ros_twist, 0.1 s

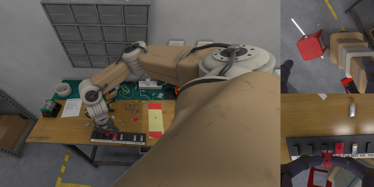R 349 -188 55, 1 0 -100, -90 -44 -1, 13, tips 0 -15 130, 0 14 130. L 279 285 339, 0 0 -100, 0 -100 0, 126, tips 0 75 146, 0 -74 147. Base. Head -55 50. Camera 62 -62 690, 37 -53 -77, -82 -57 0

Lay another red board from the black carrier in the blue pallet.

right_twist: {linear: {x: -0.159, y: -0.119, z: 0.019}, angular: {x: 0.01, y: 0.03, z: -0.95}}
right_gripper: {position: 0.000}
right_thumb: {thumb_x: 0.000, thumb_y: 0.000, thumb_z: 0.000}
right_index: {index_x: 0.000, index_y: 0.000, index_z: 0.000}
left_twist: {linear: {x: -0.001, y: -0.003, z: 0.001}, angular: {x: 0.00, y: 0.00, z: 0.00}}
left_gripper: {position: 0.126}
left_thumb: {thumb_x: 0.000, thumb_y: 0.000, thumb_z: 0.000}
left_index: {index_x: 0.000, index_y: 0.000, index_z: 0.000}
cmd_vel: {linear: {x: 0.000, y: 0.000}, angular: {z: 0.00}}
head: {pan: 0.00, tilt: 0.00}
